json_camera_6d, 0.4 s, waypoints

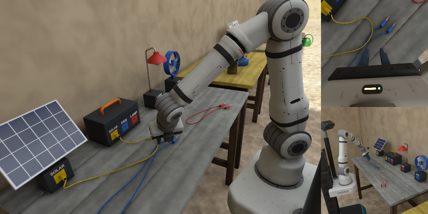R 13 127 798, -6 56 82, 96 -18 20, 31. Base. Camera 581, -8 -88 -46
{"arm": {"position": [0.013, 0.127, 0.798], "rotation": [-0.258, -0.806, 0.533, 0.964, -0.179, 0.196], "gripper": 0.031}, "base": [0.000, 0.000, 0.000]}

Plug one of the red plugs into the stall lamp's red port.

{"arm": {"position": [0.126, 0.075, 0.876], "rotation": [0.035, -0.841, 0.540, 0.994, -0.029, -0.109], "gripper": 0.030}, "base": [0.000, 0.000, 0.000]}
